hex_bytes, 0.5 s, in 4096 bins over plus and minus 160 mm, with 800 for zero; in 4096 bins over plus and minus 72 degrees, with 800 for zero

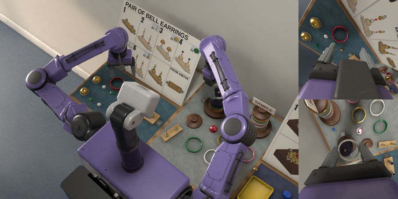R 185 1287 899, 16 96 -21, -77 -1 -64, 66. L -198 1349 1049, 1 100 -3, 100 -1 -1, 80. Base. Camera 1445, -5 83 56, 100 7 0

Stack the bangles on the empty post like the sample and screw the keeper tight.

7CE7CE83A80080080057A8666F291F80C81C800259800800800
